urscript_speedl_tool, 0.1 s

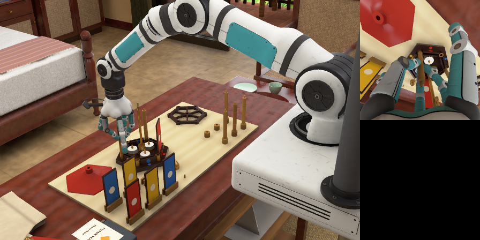R -231 753 1267, 0 100 2, 83 -1 56, 9, tips 0 -11 146, 90 -29 145, 8 11 146, -7 10 147, -89 -29 145. Base. Camera 875, -2 49 87, 100 4 0

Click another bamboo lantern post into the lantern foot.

speedl(in_tool([0.000, 0.000, 0.000, 0.00, 0.00, 0.00]), a=5)
rq_move(240)
set_thumb([0.000, 0.000, 0.000])
set_index([0.000, 0.000, 0.000])
set_middle([0.000, 0.000, 0.000])
set_ring([0.000, 0.000, 0.000])
set_little([0.000, 0.000, 0.000])
set_base([0.000, 0.000, 0.00])
